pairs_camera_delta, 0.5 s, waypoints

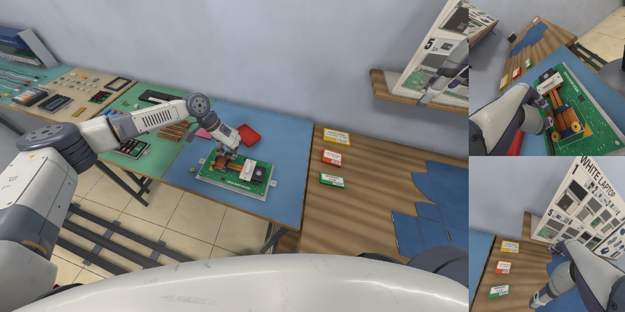R 416 -140 360, 0 59 81, 73 -55 40, 96, tips 15 -12 123, 21 106 124, 4 106 125, -13 107 122, -28 104 102. L -22 1 637, -1 59 81, -96 -24 16, 2, tips 14 -35 124, 17 -59 126, 7 -45 64, -10 -42 56, -22 -41 52. Base. Head -5 54. Camera 574, 0 -59 -81

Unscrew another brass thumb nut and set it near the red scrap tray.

R: position x=+0 y=+0 z=+0 rotation rx=+0.0 ry=+0.1 rz=+0.0 | L: position x=+0 y=+0 z=+0 rotation rx=+0.6 ry=-27.5 rz=-39.0 grip=-2 thumb thumb_x=+2 thumb_y=-12 thumb_z=-4 index index_x=+1 index_y=+12 index_z=-4 middle middle_x=+0 middle_y=+0 middle_z=-1 ring ring_x=+0 ring_y=+0 ring_z=-1 little little_x=+0 little_y=+0 little_z=-1 | base forward=+0 left=+0 turn_left=+0.0
